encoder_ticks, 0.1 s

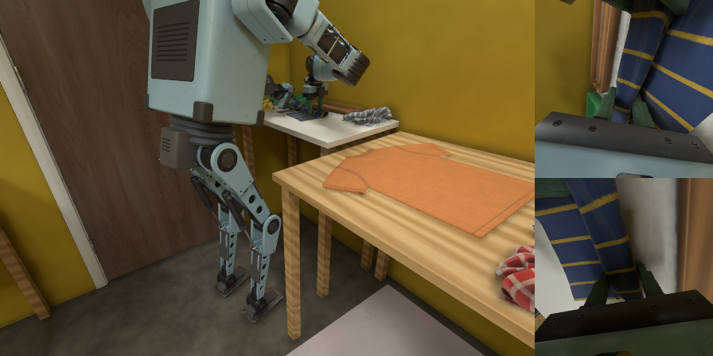R joints 70 16 -71 83 55 -92 -15, 479 -58 816, 0 1 -100, 97 -26 0, 48. L joints 27 13 -40 107 -11 -57 -58, 505 62 828, 79 -21 -58, -55 16 -82, 28. Torso joints 476. Base. Camera -597 -796 1127, 63 63 -44, 69 -73 -6
2850,2227,1244,2993,2668,1000,1883,48,2350,2196,1596,3261,1924,1399,1394,28,476,0,0,2048

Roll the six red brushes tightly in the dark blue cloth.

2850,2227,1244,2993,2668,1000,1883,45,2350,2196,1596,3261,1924,1400,1394,27,476,0,0,2048
